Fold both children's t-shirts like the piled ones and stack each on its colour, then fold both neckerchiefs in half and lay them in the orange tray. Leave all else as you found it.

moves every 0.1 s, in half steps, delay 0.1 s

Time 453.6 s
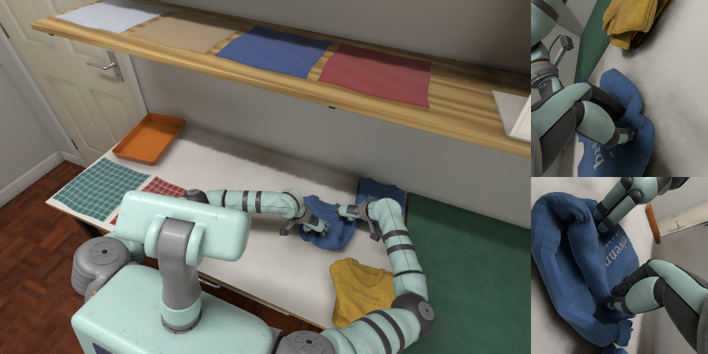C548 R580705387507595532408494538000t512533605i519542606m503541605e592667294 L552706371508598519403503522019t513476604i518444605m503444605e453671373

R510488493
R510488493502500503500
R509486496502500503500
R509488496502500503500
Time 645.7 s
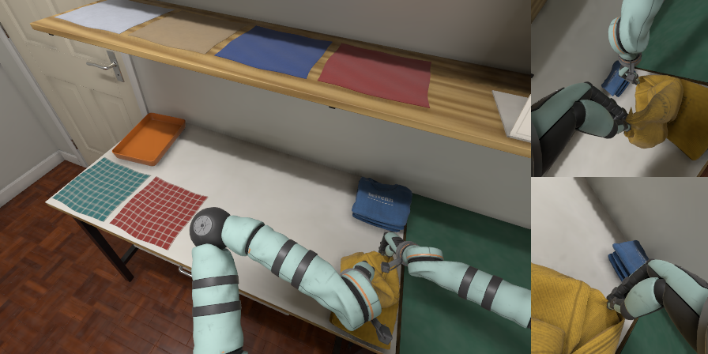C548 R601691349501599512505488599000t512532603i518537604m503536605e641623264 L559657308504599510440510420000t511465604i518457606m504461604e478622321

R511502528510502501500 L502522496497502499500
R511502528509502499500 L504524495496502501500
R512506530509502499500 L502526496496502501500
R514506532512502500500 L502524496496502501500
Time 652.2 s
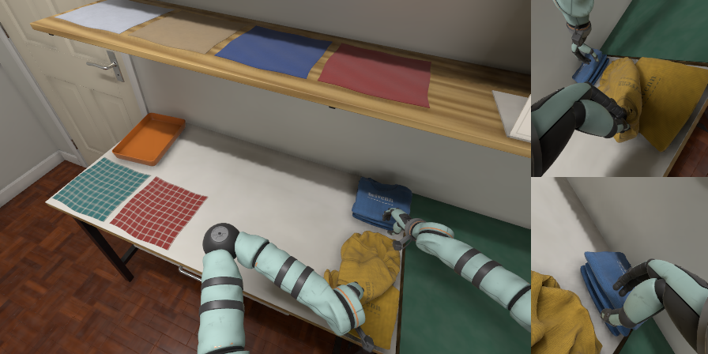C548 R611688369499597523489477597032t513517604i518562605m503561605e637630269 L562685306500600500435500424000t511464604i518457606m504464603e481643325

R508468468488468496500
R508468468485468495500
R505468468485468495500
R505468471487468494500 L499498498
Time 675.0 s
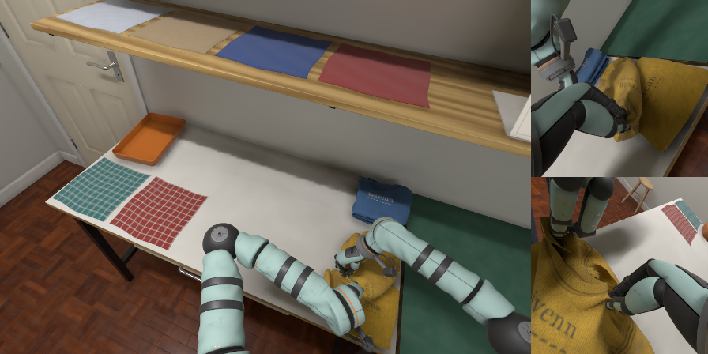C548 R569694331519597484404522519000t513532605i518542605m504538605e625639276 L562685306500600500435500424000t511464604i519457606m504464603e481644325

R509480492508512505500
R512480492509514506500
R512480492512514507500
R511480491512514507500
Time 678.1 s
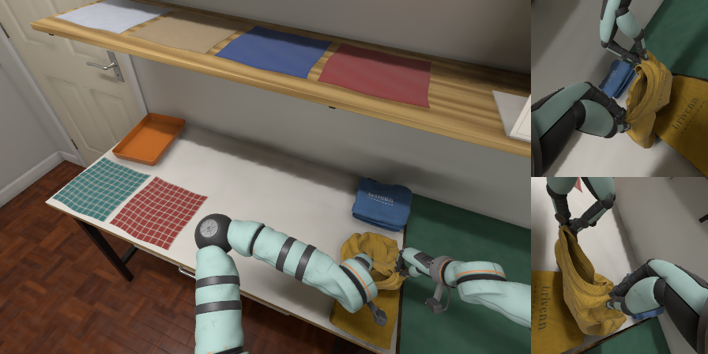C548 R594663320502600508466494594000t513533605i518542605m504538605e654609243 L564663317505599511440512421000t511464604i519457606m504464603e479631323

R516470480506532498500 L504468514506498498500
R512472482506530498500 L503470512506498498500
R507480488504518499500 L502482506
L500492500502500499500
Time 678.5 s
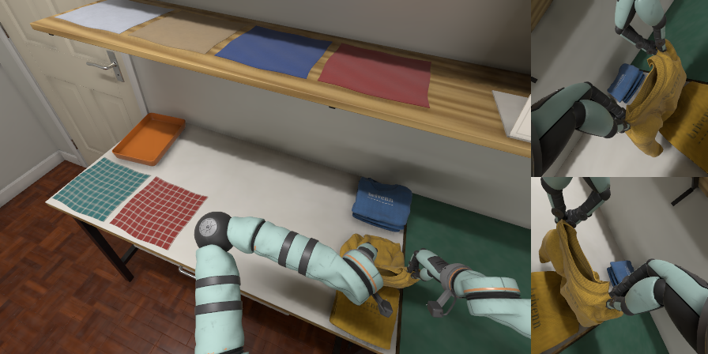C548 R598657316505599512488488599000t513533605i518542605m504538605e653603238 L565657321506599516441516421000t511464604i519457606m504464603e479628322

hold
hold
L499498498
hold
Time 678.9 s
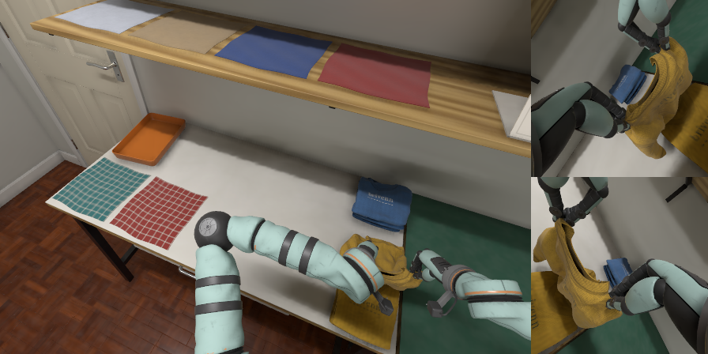C548 R598656316505599513491488599000t513533605i518542605m504538605e653602237 L565656321506598516441517421000t511464604i519457606m504464603e479628322

hold
hold
R499498498
hold
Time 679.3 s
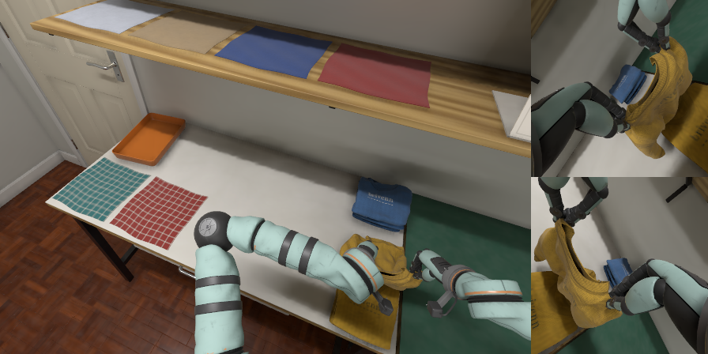C548 R598656316505599513490488599000t513533605i518542605m504538605e653602237 L565656321506598516441517421000t511464604i519457606m504464603e479628322

hold
hold
hold
R500480500506504498500 L502480503505500497500e504508502
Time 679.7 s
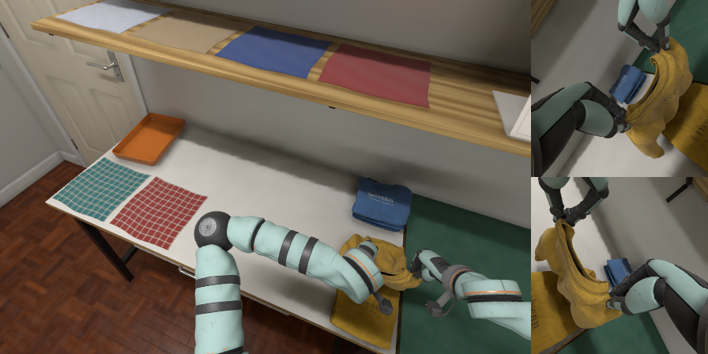C548 R598656316505599513490488599000t513533605i518542605m504538605e653602237 L565656321506598516441517421000t511464604i519457606m504464603e479628322

R503466501512510497500 L505464511511500495500
R503462501517510496500 L504460514514500496500
R503460501517510496500 L506460513513500494500
R504460502515510497500e490484492 L506460513513500494500
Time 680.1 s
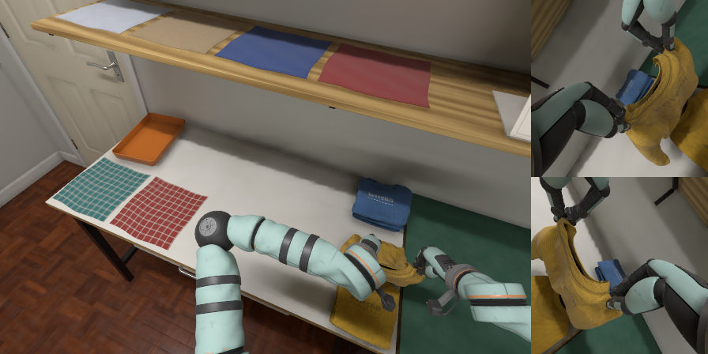C548 R598651316507598520495480598000t513533605i518542605m504538605e652600236 L566651324509597523441524422000t511464604i519457606m504464603e480627322

R502462503515510497500 L504460514513500494500
R502462503515510497500 L504462514513500494500
R503462501515510497500 L506460513514500496500
R503462501517510496500 L506460513514500496500
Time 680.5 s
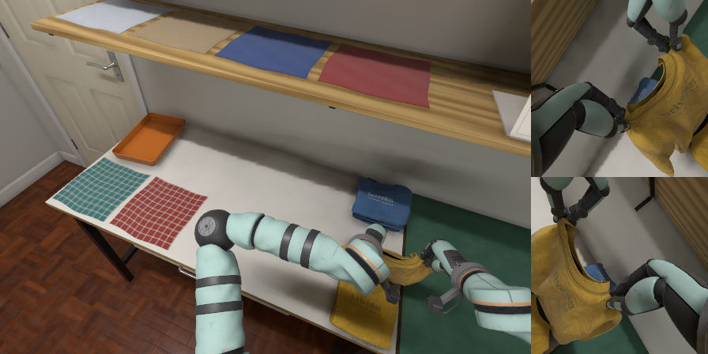C548 R599642318511595531502469595000t513533605i518542605m504538605e650597234 L567642328513594532443533425000t511464604i519457606m504464603e480625322

R503462501517510496500 L506462513513500494500
R502462503515510497500 L505462511513500494500
R502462503515510497500 L503460512513500494500
R502458503516506495500 L504458509513500494500
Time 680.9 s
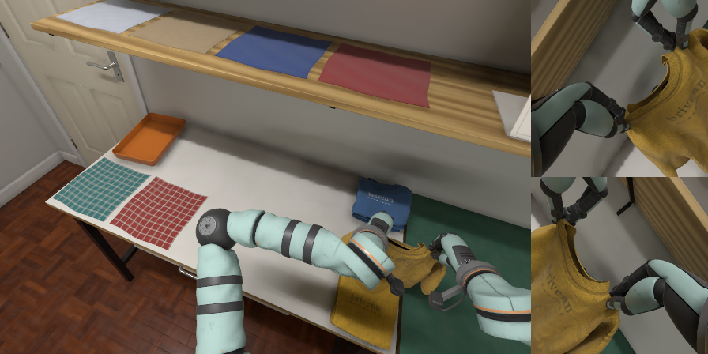C548 R600634319516590541509458590000t513533605i518542605m504538605e649594232 L569634331517590541444543429000t511464604i519457606m504464603e481624322

R503454505514502493500 L504456507516500495500
R503454505516502495500 L504454507517500494500
R503454505516500495500 L503454505516500492500
R504454507516500492500 L502454506514500493500
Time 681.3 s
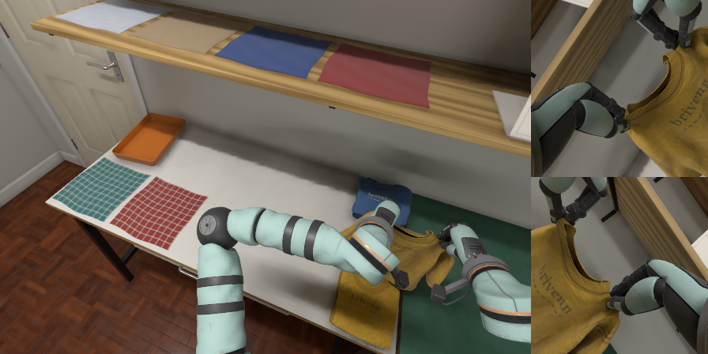C548 R601624321521583551509446584000t513533605i518542605m504538605e648592231 L570623335521583551447554435000t511464604i519457606m504464603e482622321

R504454507516500492500e495492496 L502454506516500495500
R502454506516500495500 L503454505517500494500
R502454506516500495500 L503454505516500492500
R503456505517500494500i496474484 L502454506514500493500
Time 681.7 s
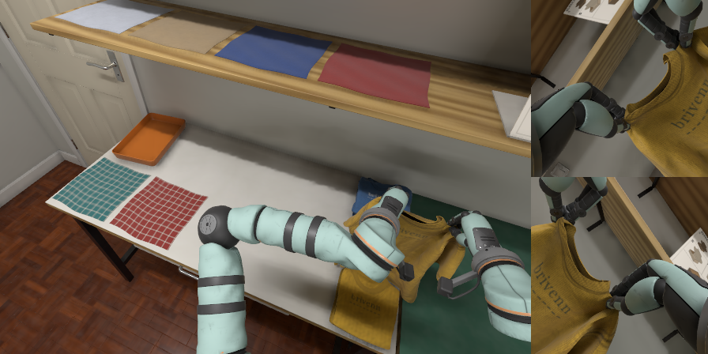C548 R602615323525576559506437578000t513533605i518542605m504538605e647591230 L571615336524576560449563441000t511464604i519457606m504464603e482620321

R503456505517500494500 L502454506516500495500
R503454508514500493500 L504454507517500494500
R502456506514500493500 L503458505514500493500
R501474502 L501474502509500496500
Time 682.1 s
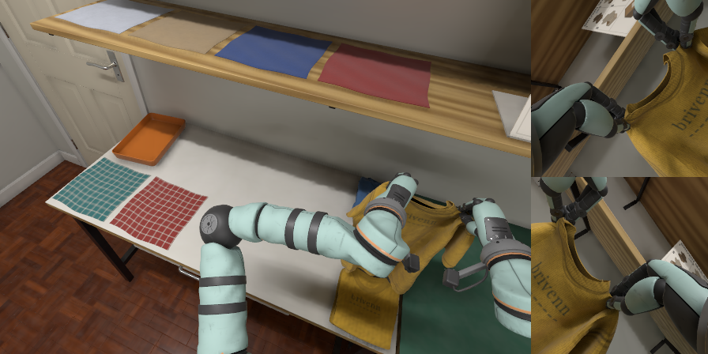C548 R603605326528568568503429570000t513533605i518542605m504538605e647591229 L572604339528568568452571449000t511464604i519457606m504464603e484619321

L499490498
hold
hold
hold
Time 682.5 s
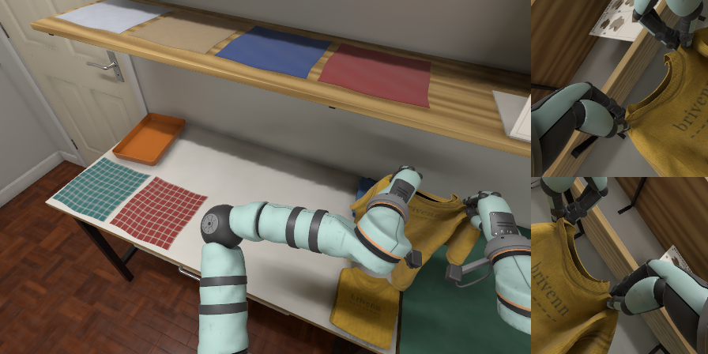C548 R604602326529565570502426567000t513533605i518541605m504538605e647591229 L572601339529564571453574452000t511464604i519457606m504464603e484619321

hold
hold
L499496496
hold
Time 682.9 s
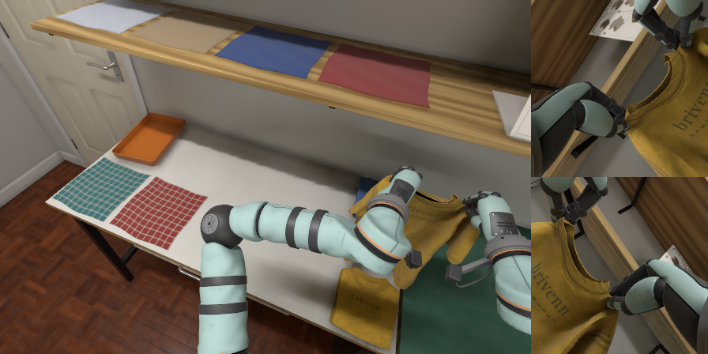C548 R604602326529565570502426567000t513533605i518541605m504538605e647591229 L572601339529564571453574452000t511464604i519457606m504464603e484619320

hold
hold
B500501500
L498498497 B500507500
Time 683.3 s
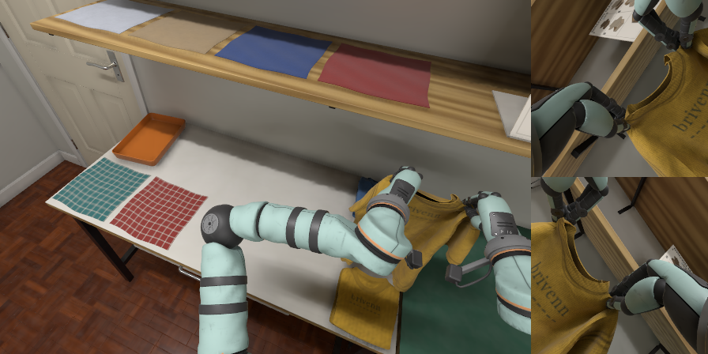C548 R604602326529565570502426567000t513533605i518541605m504538605e647591230 L572601339529564571453574452000t511464604i519457606m504464603e484619320

B500517500
B500528500
B500537500
B500546500
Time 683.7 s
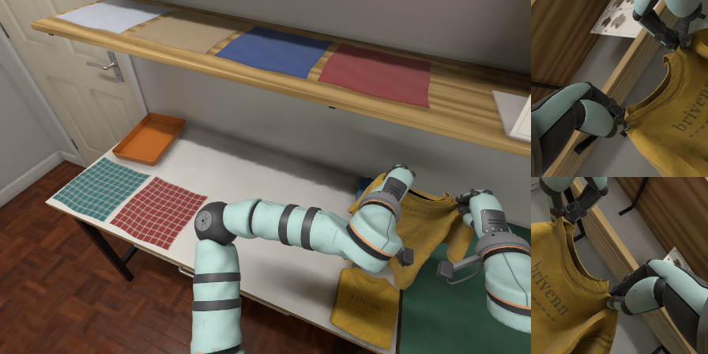C548 R599602328529565571502426567000t513533605i518541605m504538605e640590232 L567601341529564571453574452000t511464604i519457606m504464603e477619323

B500553500
B500558500
B500562500
B499565500
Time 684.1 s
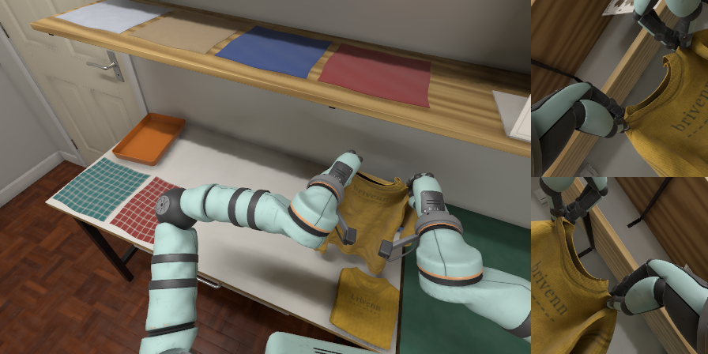C548 R576602338529565570502426567000t513533605i518541605m504538605e619591241 L545602351529564571453574452000t511464604i519457606m504464603e456619332

R494496499 B499565500
B500563500
B500560500
B500556500
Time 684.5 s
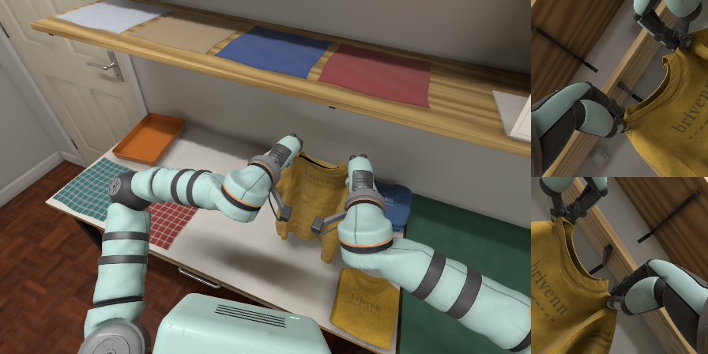C548 R549602349530565570502426567000t513533605i518541605m504538605e592591252 L517601362529564571454574452000t511464604i519457606m504464603e430619343

B500550500
B500542500
B500533500
B500523500
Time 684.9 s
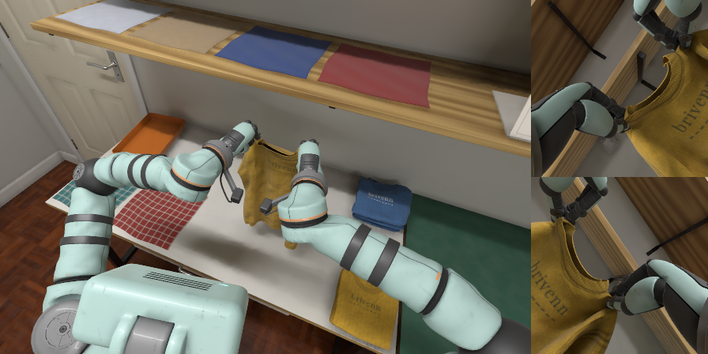C548 R527602358530565570501426567000t513533605i518541605m504538605e572591260 L496602371529564571454574452000t511464604i519457606m504464603e409619352

B500512500
hold
hold
hold
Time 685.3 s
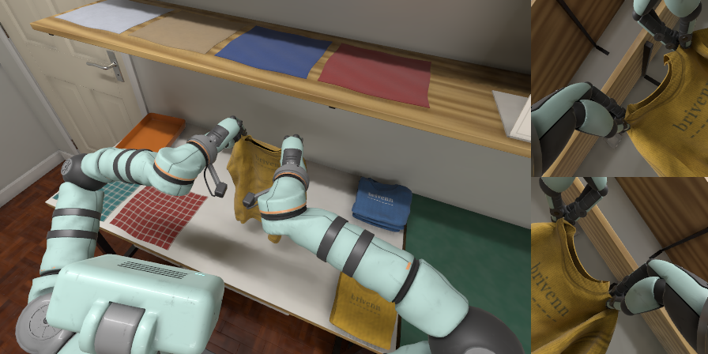C548 R522602360530565570502426567000t513533605i518541605m504538605e566591263 L491602373529564571453574452000t511464604i519457606m504464603e403619354

hold
hold
hold
hold
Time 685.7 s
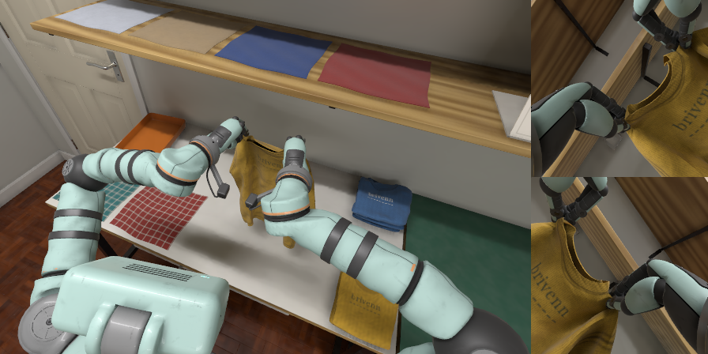C548 R522602360529565570502426567000t513533605i518541605m504538605e566591263 L491602373529564571453574452000t511464604i519457606m504464603e403619354

hold
hold
hold
hold
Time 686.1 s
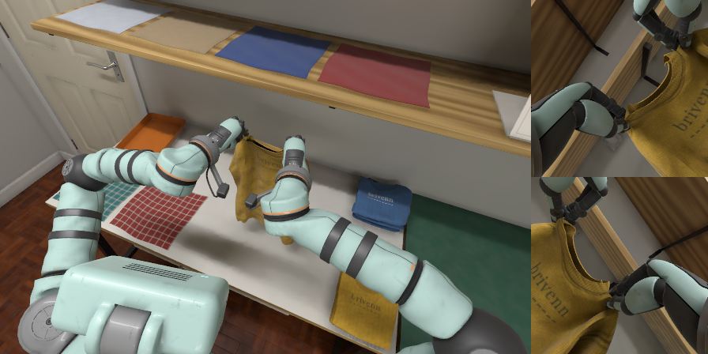C548 R523602360529565570502426567000t513533605i518541605m504538605e566591263 L491602373529564571453574452000t511464604i519457606m504464603e403619354

hold
hold
hold
hold
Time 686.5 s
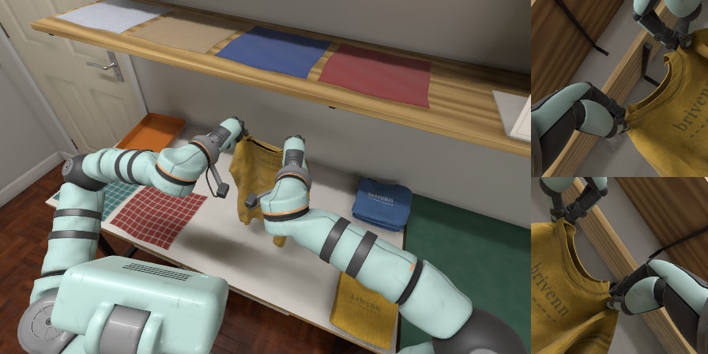C548 R523602360529565570502426567000t513533605i518541605m504538605e566591263 L491602373529564571453574452000t511464604i519457606m504464603e403619354

hold
hold
hold
hold
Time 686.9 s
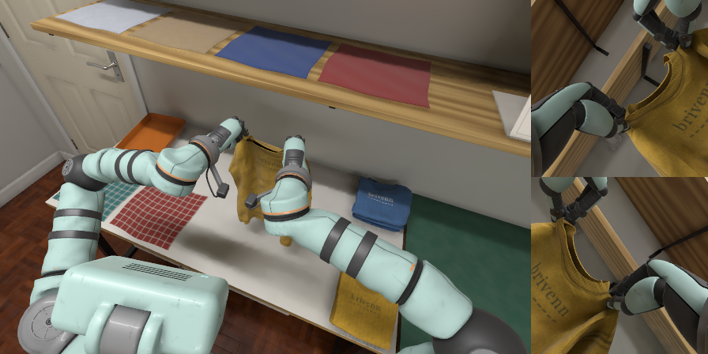C548 R523602360529565570502426567000t513533605i518541605m504538605e566591263 L491602373529564571453574452000t511464604i519457606m504464603e403619354

hold
hold
hold
hold
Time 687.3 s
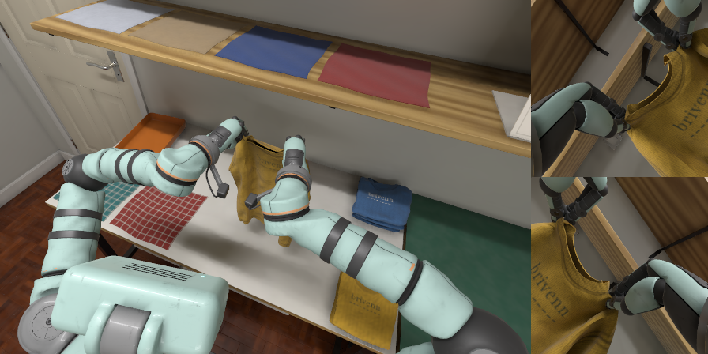C548 R523602360529565570502426567000t513533605i518541605m504538605e566591263 L491602373529564571453574452000t511464604i519457606m504464603e403619354

hold
hold
hold
hold
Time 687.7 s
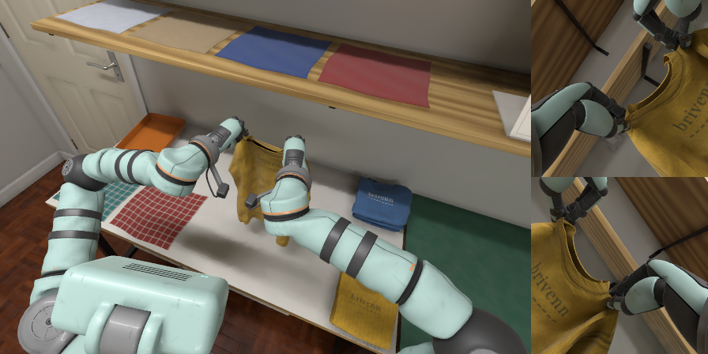C548 R523602360529565570502426567000t513533605i518541605m504538605e566591263 L491602373529564571453574452000t511464604i519457606m504464603e403619354

hold
hold
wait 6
R492504505511500495500 L492504505511500495500
R483512514522500490500 L481512515522500490500
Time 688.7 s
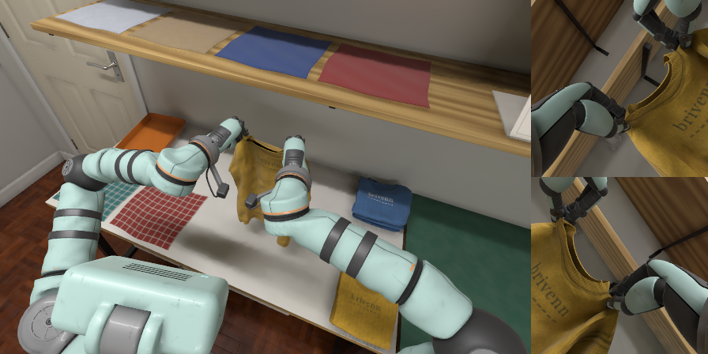C548 R523602360529565570502426567000t513533605i518541605m504538605e566591263 L491602373529564571453574452000t511464604i519457606m504464603e403619354

R476516518526500488500 L476514518524500489500
R476514518526500488500 L478514517524500489500
R478512517527500490500 L478514517526500488500
R481512515525500491500 L481512515524500489500
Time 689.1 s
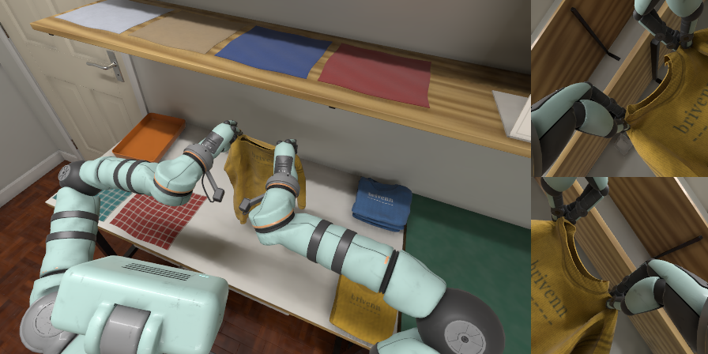C548 R518605365535546582494414551000t513533605i518541605m504538605e563594273 L486605378534546582461586468000t511464604i519457606m504464603e394629356

R488506508 L490506507514502493500
R497500499504500499500 L497500499
hold
hold
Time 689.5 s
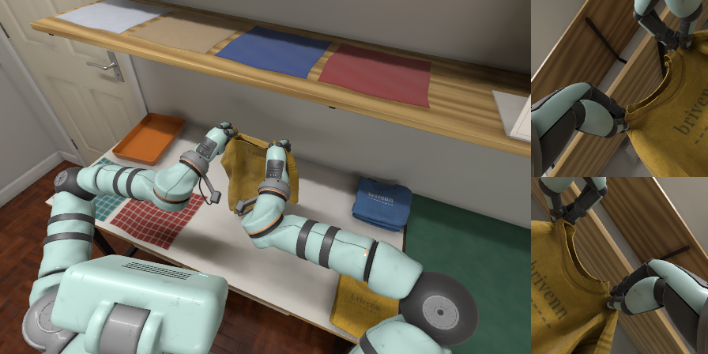C548 R516607367536538585492410543000t513533605i518541605m504538605e562596276 L484606380536537585464590476000t511464604i519457606m504464603e391632355

L501498497
hold
hold
L499498498
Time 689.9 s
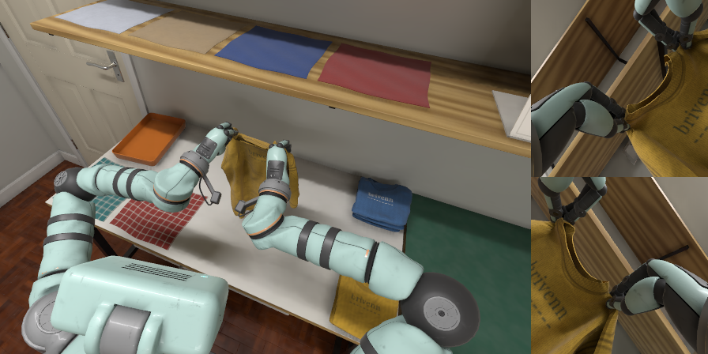C548 R516607367536538586492410543000t513533605i518541605m504538605e562596276 L485606380536537585464590476000t511464604i519457606m504464603e391632355

R501498497
L501496497
hold
hold
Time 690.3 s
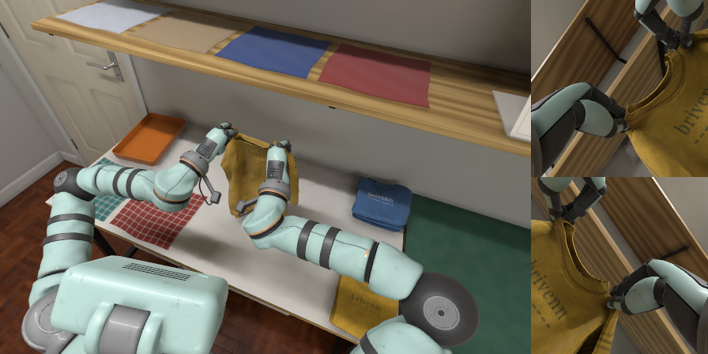C548 R516607367536538586492410543000t513533605i518541605m504538605e562596276 L485606380536537585464590476000t511464604i519457606m504464603e391632355

R509496521502500499500e495502508 L509498521
R520496545e494508516 L518498543
R522498552e494512520 L522498552
R522498552e495514522 L522496552502500499500
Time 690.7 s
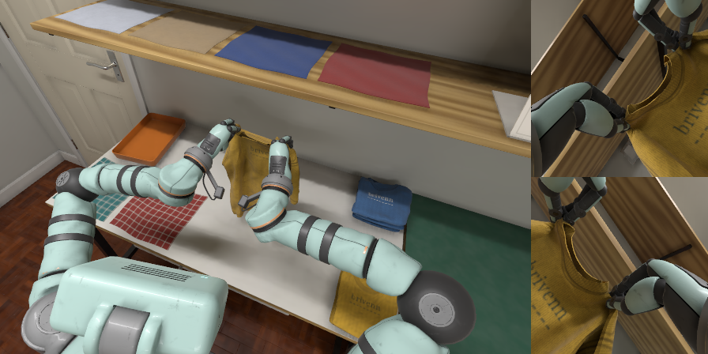C548 R519607374536537586492410543000t513533605i518541605m504538605e561597279 L487607387536538585464590476000t511464604i519457606m504464603e393633356

R520496549e494514523 L520496549
R520496549502500499500e492516524 L519496547
R520496549e492518524 L520496549503500501500
R522498548e486514526 L521498551
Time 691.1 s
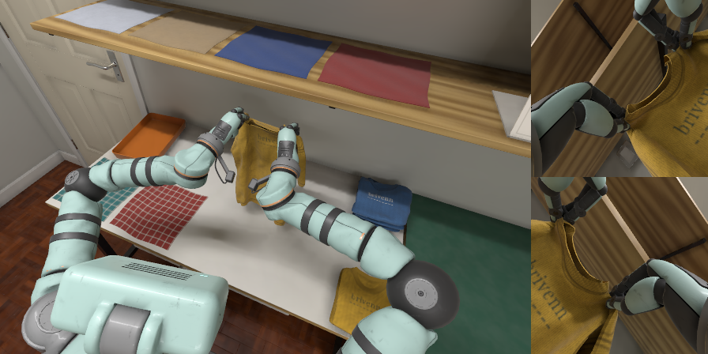C548 R523607386536537586491410542000t513533605i518541605m504538605e559600284 L492607399536537586464590476000t511464604i519457606m504464603e397634357

R523498550502498499500 L521496551502500499500
R520496545 L520496545
R512496526503500501500 L511496524502500499500
R503496505
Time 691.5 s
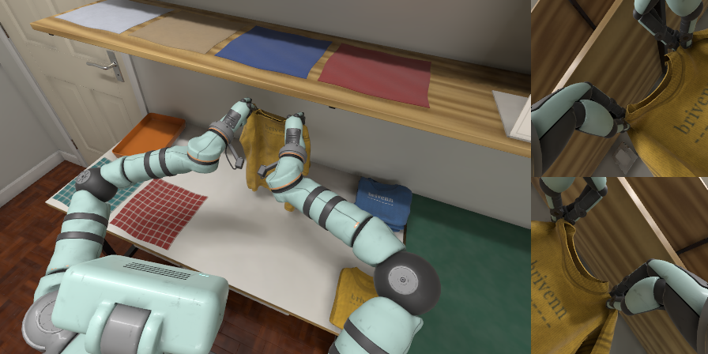C548 R528607397536536586491410542000t513533605i518541605m504538605e557602288 L497607410536536586464590477000t511464604i519457606m504464603e402634358

hold
hold
L499496498
hold
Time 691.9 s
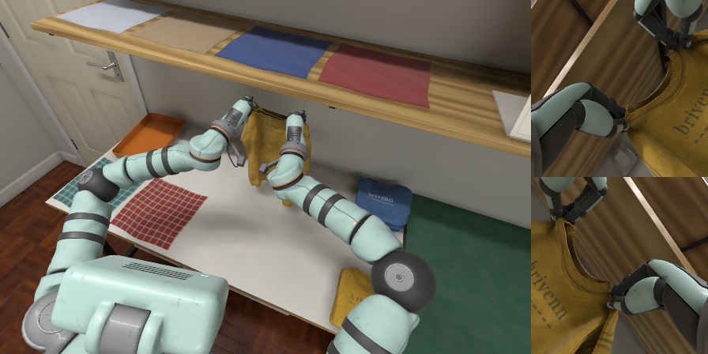C548 R528607397536536586491409541000t513533605i518541605m504538605e557603288 L497607410536536586465591477000t511464604i519457606m504464603e402635358

hold
hold
hold
hold
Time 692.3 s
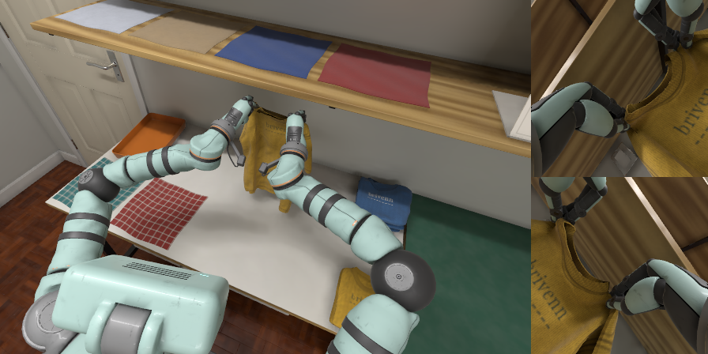C548 R528607397536536586491409541000t513533605i518541605m504538605e557603288 L497607410536536586465591477000t511464604i519457606m504464603e402635358

hold
hold
hold
hold
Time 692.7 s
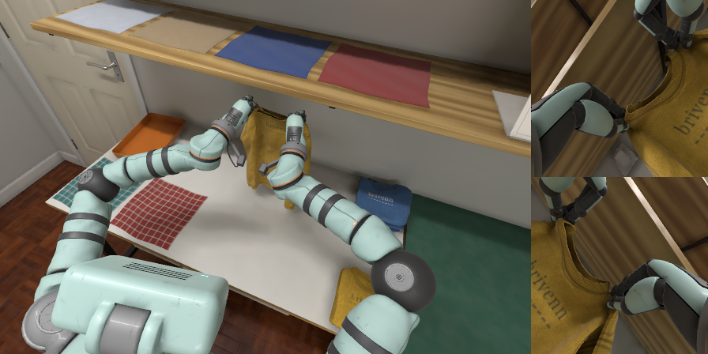C548 R528607397536536586491409541000t513533605i518541605m504538605e557603288 L497607410536536586465591477000t511464604i519457606m504464603e402635358

hold
hold
hold
hold
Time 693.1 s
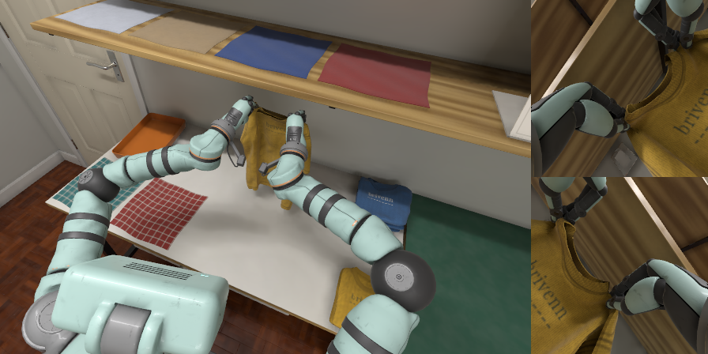C548 R528607397536536586491409541000t513533605i518541605m504538605e557603288 L497607410536536586465591477000t511464604i519457606m504464603e402635358

hold
hold
hold
hold
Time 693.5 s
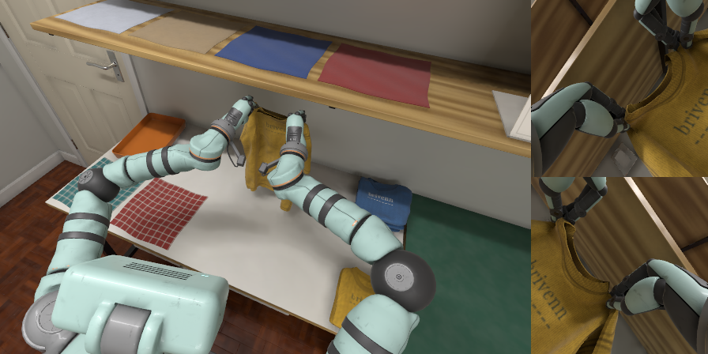C548 R528607397536536586491409541000t513533605i518541605m504538605e557603288 L497607410536536586465591477000t511464604i519457606m504464603e402635358

hold
hold
hold
hold
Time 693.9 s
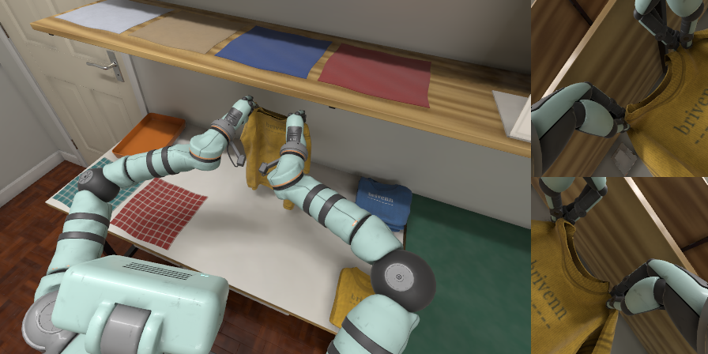C548 R528607397536536586491409541000t513533605i518541605m504538605e557603288 L497607410536536586465591477000t511464604i519457606m504464603e402635358

hold
hold
hold
hold
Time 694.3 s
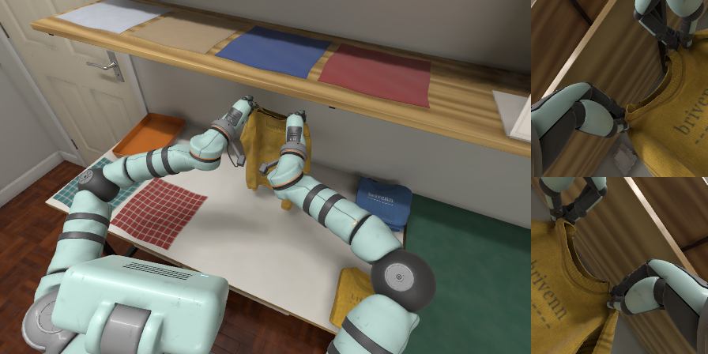C548 R528607397536536586491409541000t513533605i518541605m504538605e557603288 L497607410536536586465591477000t511464604i519457606m504464603e402635358

hold
hold
hold
hold
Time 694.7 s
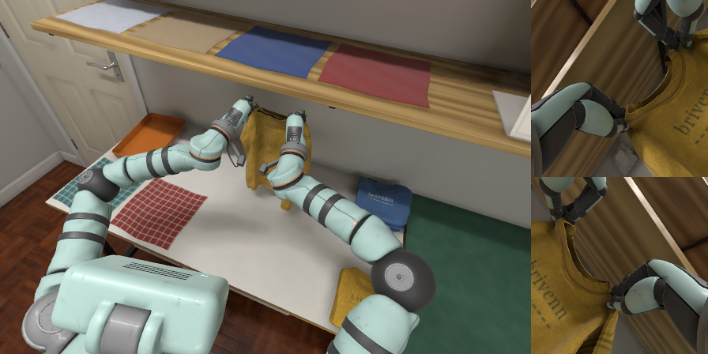C548 R528607397536536586491409541000t513533605i518541605m504538605e557603288 L497607410536536586465591477000t511464604i519457606m504464603e402635358

hold
hold
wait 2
R508496516 L508498516e513496501
R516496535 L516498535e525496502
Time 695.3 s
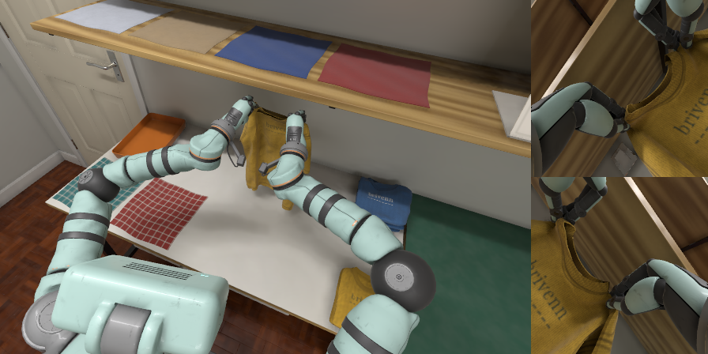C548 R528607398536536586491409541000t513533605i518541605m504538605e557603288 L497607411536536586465591477000t511464604i519457606m504464603e402635358

R520500542 L520500542e530498502
R520498542499500498500 L520496542500500500500
R519496540 L518496538
R518496538500500500500e473516527 L517496537500500500500
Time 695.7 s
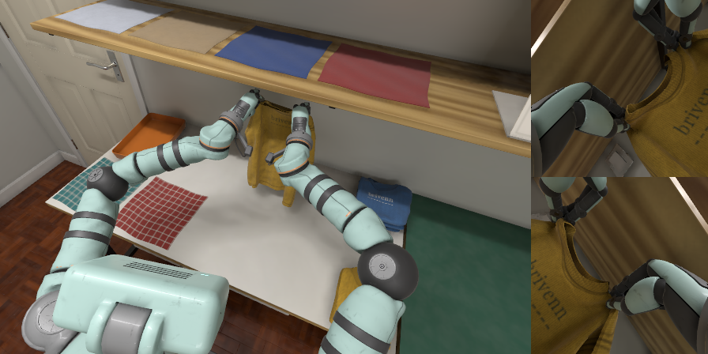C548 R533607408536536586491410542000t513533605i518541605m504538605e554605293 L501607421536536586464591477000t511464604i519457606m504464603e407633358

R518496538 L518496538
R518496538 L517498541500500500500
R519498540500500500500 L517498541
R519498540 L519496540500500500500
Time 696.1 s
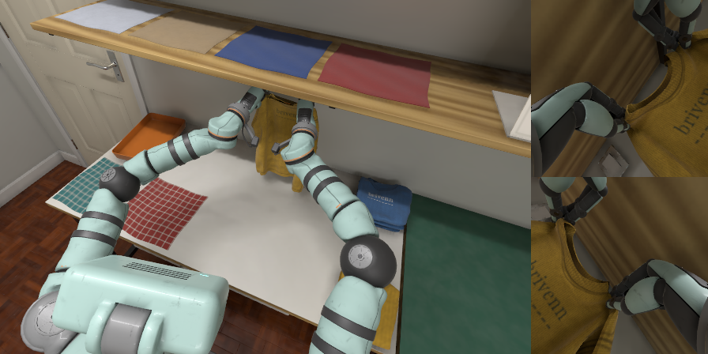C548 R537607418536537586491410542000t513533605i518541605m504538605e548609298 L505607431536537586464590476000t511464604i519457606m504464603e415633358

R521496539501500502500 L519496540
R517498534i496474484 L516498535498500501500
R508504516498500501500 L508504516
R499510496496500501500 L498510497498500501500
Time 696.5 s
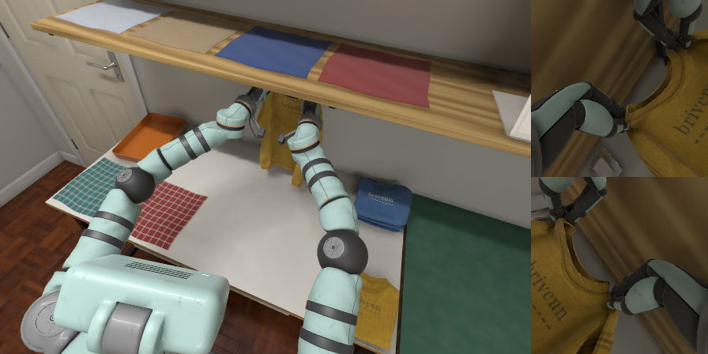C548 R541608427536538586492410543000t513533605i518541605m504538605e540616305 L510608440536538585463590475000t511464604i519457606m504464603e425632357

R496512486 L495512489496500501500
R496512486497500502500e502498499 L496512486496500501500
R494512480495500503500 L494512480497500502500e484500501
R490508471495500503500 L490508473495500503500e478496503
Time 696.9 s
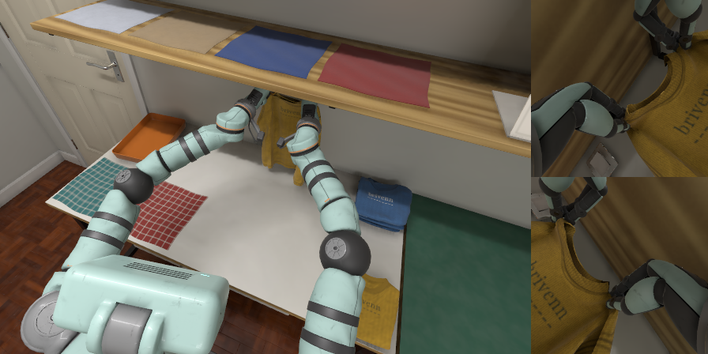C548 R540612425535541584493411546000t513533605i518541605m504538605e541615304 L509612438535541584463589473000t511464604i519457606m504464603e423633357

R490506466494500502500 L488504467494500502500
R490506466494500502500 L489506464494500502500
R490506466495500503500 L488506467495500503500
R488508467495500503500 L489508469495500503500
